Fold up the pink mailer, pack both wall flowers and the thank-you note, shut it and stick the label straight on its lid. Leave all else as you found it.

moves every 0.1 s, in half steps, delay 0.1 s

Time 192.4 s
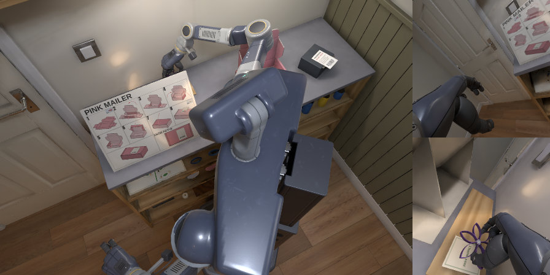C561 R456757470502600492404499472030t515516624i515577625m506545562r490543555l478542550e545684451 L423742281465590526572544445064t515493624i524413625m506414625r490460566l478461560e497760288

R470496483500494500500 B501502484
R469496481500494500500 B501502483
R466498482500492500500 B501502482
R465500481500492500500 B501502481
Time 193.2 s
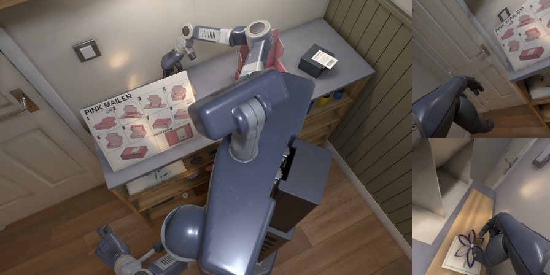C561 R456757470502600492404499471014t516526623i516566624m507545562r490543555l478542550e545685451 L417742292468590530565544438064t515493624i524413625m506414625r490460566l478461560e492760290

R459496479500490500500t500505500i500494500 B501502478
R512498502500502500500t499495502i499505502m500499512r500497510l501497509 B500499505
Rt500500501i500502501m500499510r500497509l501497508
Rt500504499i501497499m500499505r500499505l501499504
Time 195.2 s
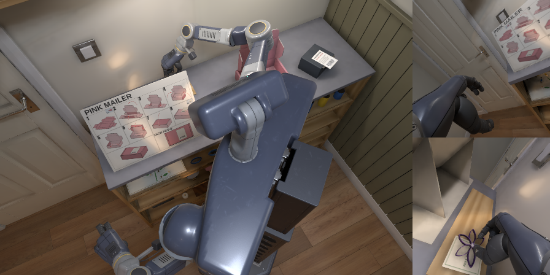C561 R456757470502600491404500472011t515529624i515565625m507543568r490541560l479540555e545685451 L417742293469590531564544437064t515493624i524413625m506414625r490460566l478461560e491760291

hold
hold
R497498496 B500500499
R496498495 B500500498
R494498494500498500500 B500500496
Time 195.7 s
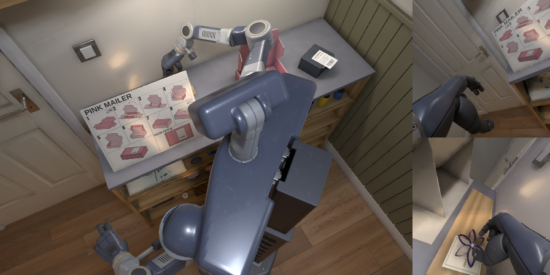C561 R456757470502600491404500472018t515524625i515570625m506543574r490540566l479539560e545685451 L417742293469590531564544437064t515493624i524413625m506414625r490460566l478461560e491760291

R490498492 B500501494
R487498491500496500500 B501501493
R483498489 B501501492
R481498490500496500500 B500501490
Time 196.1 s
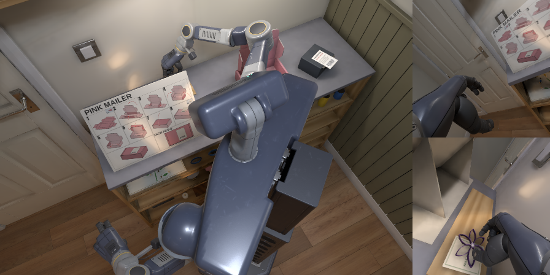C561 R456757470502600491404500471018t515524625i515570625m506543574r490540566l479539560e544685451 L416742295469590531563544436064t515493624i524413625m506414625r490460566l478461560e490760291

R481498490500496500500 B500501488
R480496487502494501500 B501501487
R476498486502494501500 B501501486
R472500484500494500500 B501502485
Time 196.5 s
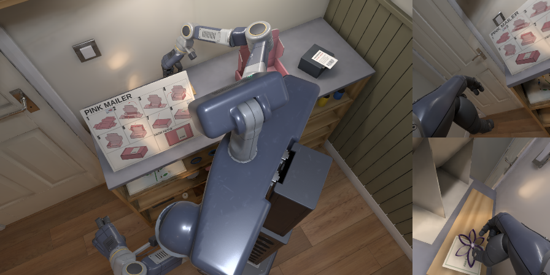C561 R457757470502600492404500472018t515524625i515570625m506543574r490540566l479539560e545686450 L415742298470590532561544434064t515493624i524413625m506414625r490460566l478461560e488760292

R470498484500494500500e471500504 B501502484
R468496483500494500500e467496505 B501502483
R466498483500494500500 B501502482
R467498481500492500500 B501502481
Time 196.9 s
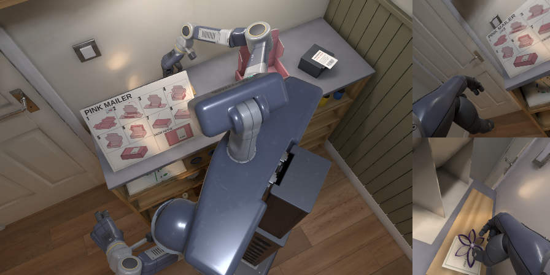C561 R456757470502600491404500472018t515524625i515570625m506543574r490540566l479539560e544686450 L413742303472590534557544431064t515493624i524413625m506414625r490460566l478461560e486760294

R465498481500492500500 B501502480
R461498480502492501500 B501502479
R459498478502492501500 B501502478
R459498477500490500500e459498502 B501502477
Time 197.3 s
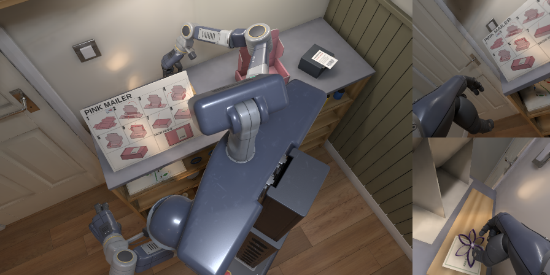C561 R456757471502600492404500472018t515524625i515570625m506543574r490540566l479539560e544687449 L411742310474590535553544427064t515493624i524413625m506414625r490460566l478461560e484760295

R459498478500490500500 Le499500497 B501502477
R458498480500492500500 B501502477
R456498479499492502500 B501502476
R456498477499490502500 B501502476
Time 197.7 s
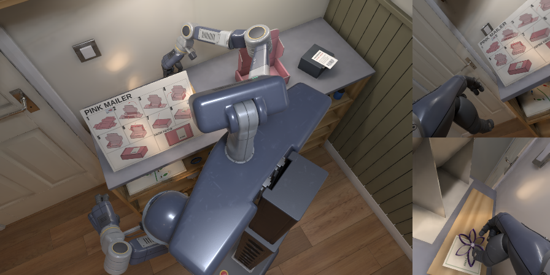C561 R457757470503600491404500472018t515524625i515570625m506543574r490540566l479539560e544687448 L410743316476590537548544424064t515493624i524413625m506414625r490460566l478461560e481760298

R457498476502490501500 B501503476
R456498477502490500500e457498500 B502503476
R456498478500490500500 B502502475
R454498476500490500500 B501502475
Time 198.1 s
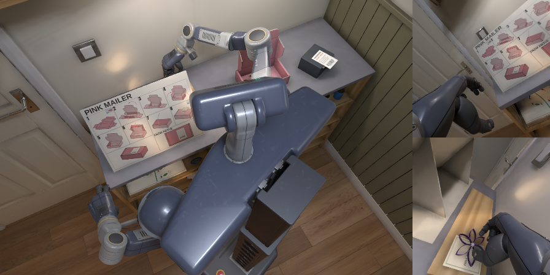C561 R457757471502600492404500472018t515524625i515570625m506543574r490540566l479539560e543688446 L409742325479590539542544420064t515493624i524413625m506414625r490460566l478461560e479760300

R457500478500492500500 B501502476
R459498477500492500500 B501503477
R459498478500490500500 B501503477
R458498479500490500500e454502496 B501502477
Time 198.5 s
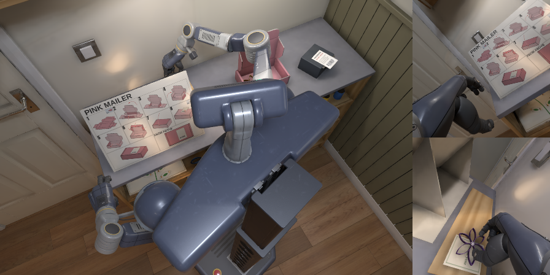C561 R457757471502600491404500472018t515524625i515570625m506543574r490540566l479539560e542690443 L409742333482590540536544417064t515493624i524413625m506414625r490460566l478461560e476761303

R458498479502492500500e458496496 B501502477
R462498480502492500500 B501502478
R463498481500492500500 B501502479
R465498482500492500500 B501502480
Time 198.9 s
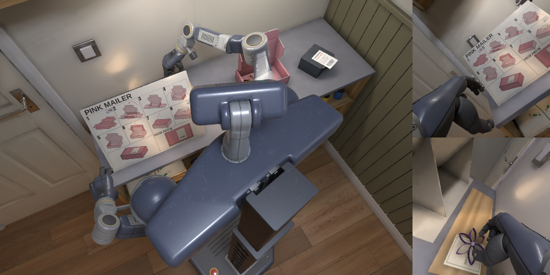C561 R458757471503600492404500472018t515524625i515570625m506543574r490540566l479539560e541690441 L409742340485590541530544415064t515493624i524413625m506414625r490460566l478461560e475760306

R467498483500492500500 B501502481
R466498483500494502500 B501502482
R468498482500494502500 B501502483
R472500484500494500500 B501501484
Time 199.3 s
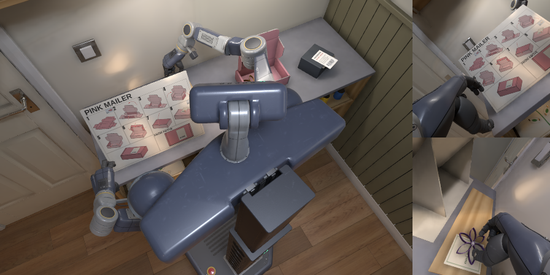C561 R458757471502600491404500472018t515524625i515570625m506543574r490540566l479539560e539691439 L409742346488590542525544414064t515493624i524413625m506414625r490460566l478461560e473760308

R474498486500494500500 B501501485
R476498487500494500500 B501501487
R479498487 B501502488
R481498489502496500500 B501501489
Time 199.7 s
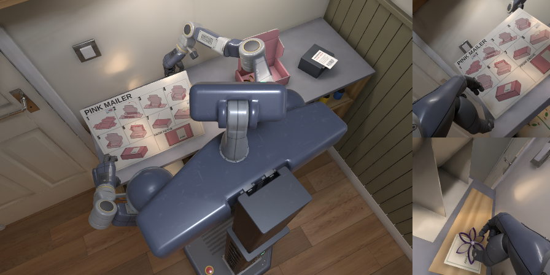C561 R458757471502600491404500472018t515524625i515570625m506543574r490540566l479539560e538692437 L410742351490590542521544413064t515493624i524413625m506414625r490460566l478461560e472760311

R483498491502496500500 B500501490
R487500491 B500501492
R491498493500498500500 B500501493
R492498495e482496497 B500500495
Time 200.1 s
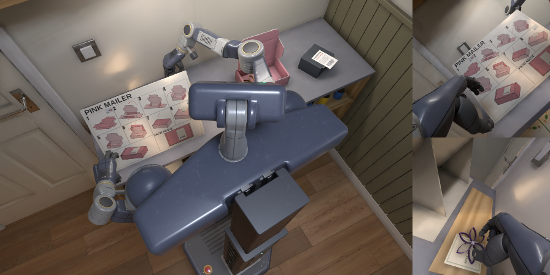C561 R458757471502600492404500473018t515524625i515570625m506543574r490540566l479539560e537693435 L410742354491590543518544412064t515493624i524413625m506414625r490460566l478461560e471760312

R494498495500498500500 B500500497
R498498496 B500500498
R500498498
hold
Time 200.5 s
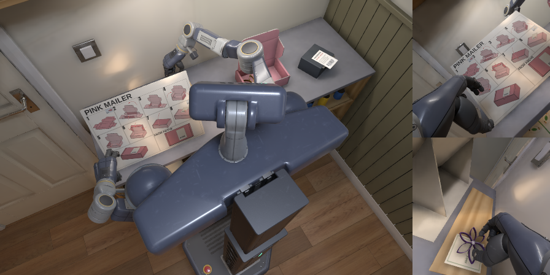C561 R458757471503600492404500473018t515524625i515570625m506543574r490540566l479539560e536692434 L411742356491590543517544412064t515493624i524413625m506414625r490460566l478461560e471760312

hold
Rt500499500i500501500
Rt500491500i500509500
Rt500482500i500518500
Rt500480500i499520500
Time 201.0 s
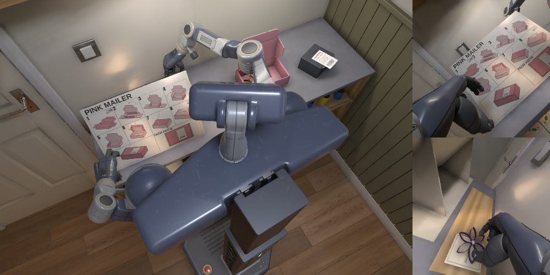C561 R458757471502600491404500473025t515519625i515575626m506544574r490540566l479539560e536692434 L411742356492590543517544412064t515493624i524413625m506414625r490460566l478461560e471760312

hold
Ri500506500
hold
R496512496506506501500
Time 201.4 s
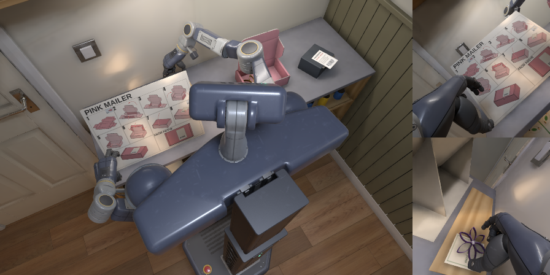C561 R458757471502600491404500473050t515502625i515592626m506544574r490540566l479539560e536692434 L411742356492590543517544412064t515493624i524413625m506414625r490460566l478461560e471760312

R487530493512514503500
R485540491512516503500
R487540493508512503500
R493538495506506501500
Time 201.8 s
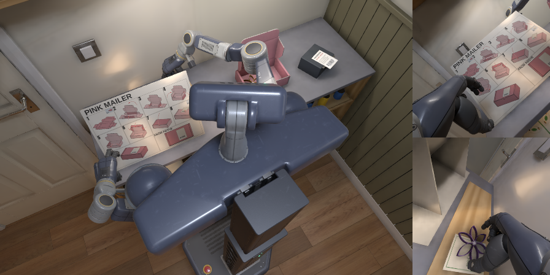C561 R456764471501600498402500482051t515502625i515592626m506544574r490540566l479539560e540693435 L411742356492590543517544412064t515493624i524413625m506414625r490460566l478461560e471760312

R500534498
R502522498
hold
hold
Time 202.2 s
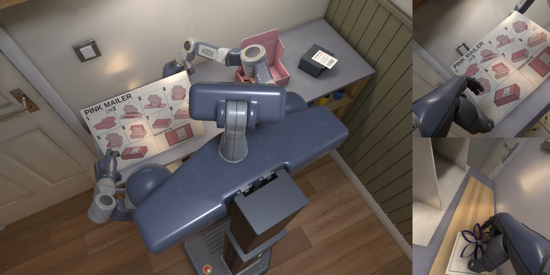C561 R455770470500600500401500483051t515502625i515592626m506544574r490540566l479539560e540698434 L411742356492590543517544412064t515493624i524413625m506414625r490460566l478461560e471760312

hold
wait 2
R502498500
hold
hold
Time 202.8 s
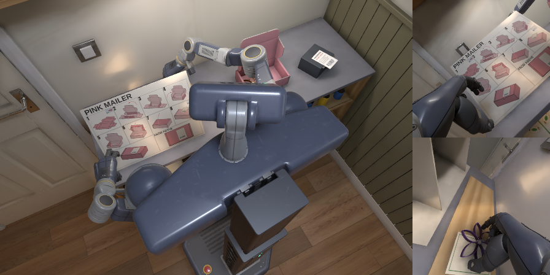C561 R455770471500600500401500483051t515502625i515592626m506544574r490540566l479539560e540698434 L411742356492590543517544412064t515493624i524413625m506414625r490460566l478461560e471760312

Rt500501500
Rt500509500i500492500
Rt500511500i500490500
Rt500511500i500490500
Rt500510500i500490500
Rt500510500i500489500
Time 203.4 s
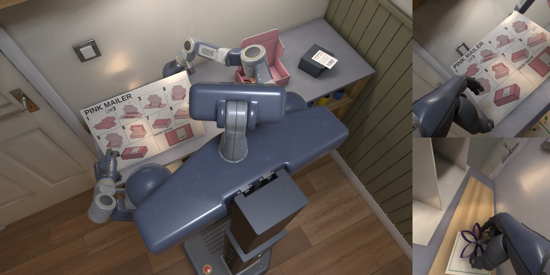C561 R455770471500600500401500483037t515512625i515583626m506544574r490540566l479539560e540698434 L411742356492590543517544412064t515493624i524413625m506414625r490460566l478461560e471760312

Rt500509500i500489500
Rt500500499i500497499
Rt501504499i501493499m500500498r500500498l500500498
Rt501509498i501489498m500500497r500500497
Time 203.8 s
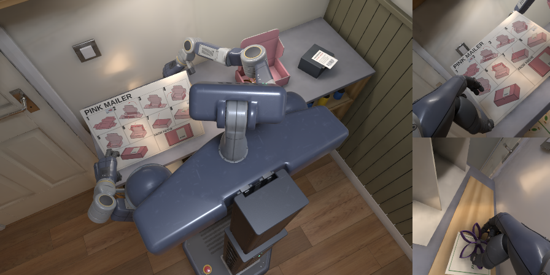C561 R455770471500600500401500483032t514514625i515578626m506544574r490540566l479539560e540698434 L411742356492590543517544412064t515493624i524413625m506414625r490460566l478461560e471760312

Rt501511499i501491499l501500497
Rt501514498i501488498m500500497r500500497l501500497
Ri501488498m501500497r500500497
Rm501500497l500500498
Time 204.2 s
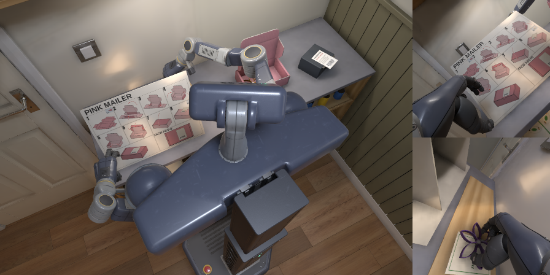C561 R455770471500600500401500483029t515516624i515576625m506544570r490540562l479539556e540698434 L411742356492590543517544412064t515493624i524413625m506414625r490460566l478461560e471760312

Ri501487498m500500497r500500497l500500498
hold
R502490498m500500497r500501497l500501498
R502478498e502484502
R512454503t500512499m500500497r500501498l500501498e514468505
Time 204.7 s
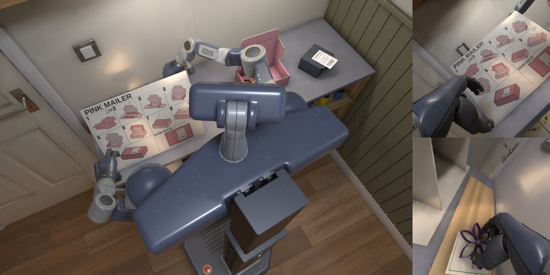C561 R455770471500600500401500483029t515516624i515576625m506544567r490540559l479539554e540697435 L411742356492590543517544412064t515493624i524413625m506414625r490460566l478461560e471760312

R527434508500502500500e531460507
R550436517e547464506
R573458525498504500500m500501499r500501499l500501499e558476503
R587472530498506500500e560482502
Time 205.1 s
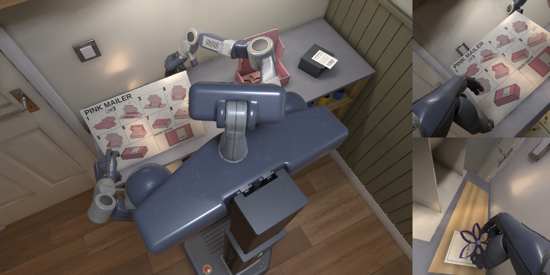C561 R459759472500600501401500484029t515516624i515576625m506544564r490541557l478541552e547689436 L411742356492590543517544412064t515493624i524413625m506414625r490460566l478461560e471760312

R591478530500506500500
R591478512500508500500r499501499
R591478488500510500500
R583476464500514500500e596462475
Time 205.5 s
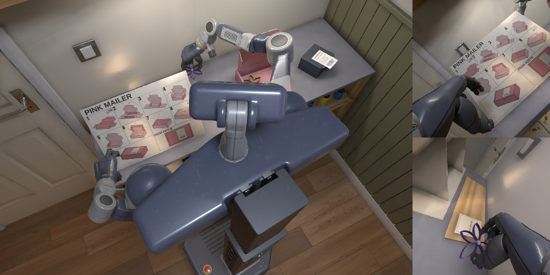C561 R480753478500600500401500490030t515516625i515576625m506545563r490542556l478542551e564686435 L411742356492590543517544412064t515493624i524413625m506414625r490460566l478461560e471760312

R573480443500520500500e593454467
R570486431500524498500e590450457
R570492429498528498500e580450452
R572498435498532500500e579462444
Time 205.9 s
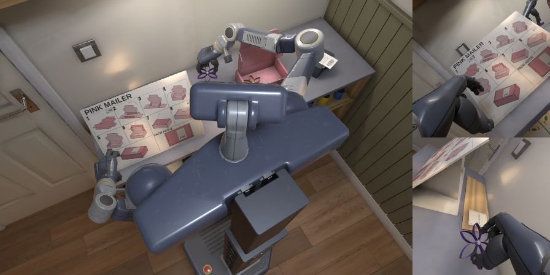C561 R498749468500600501400500504030t515516625i515576625m506545563r489542556l478542551e585676428 L411742356492590543517544412064t515493624i524413625m506414625r490460566l478461560e471760312

R573502443500534500500e575474441
R572504451500536500500e569482439
R572506457498536500500e559486440
R577508467498536500500e560498434
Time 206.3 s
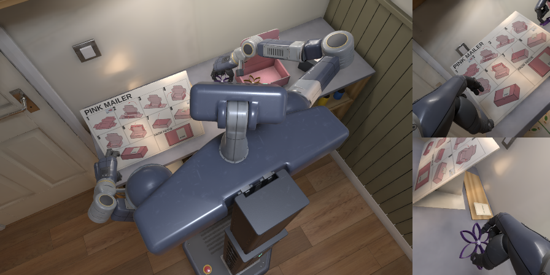C561 R512749457500600501403500526030t515516625i515576625m506545563r489542556l478542551e602669415 L411742356492590543517544412064t515493624i524413625m506414625r490460566l478461560e471760312

R584508478500536500500e556500431
R590506498500532500500e546498433
R592504518500526498500e537504442
R589504532500522498500e528506453
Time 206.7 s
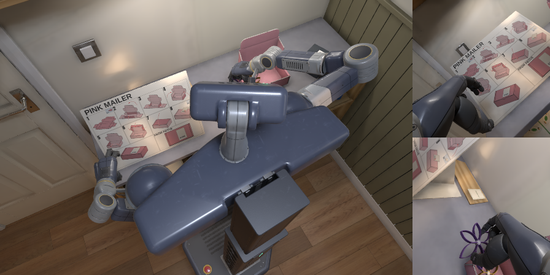C561 R532751451499600500416499554030t515516625i515576625m506545563r489542556l478542551e614668400 L411742356492590543517544412064t515493624i524413625m506414625r490460566l478461560e471760312

R588502536500518500500e522510460
R590502538500518500500e521516462
R590502538500518498500e519522466
R588502536500518498500e516522472
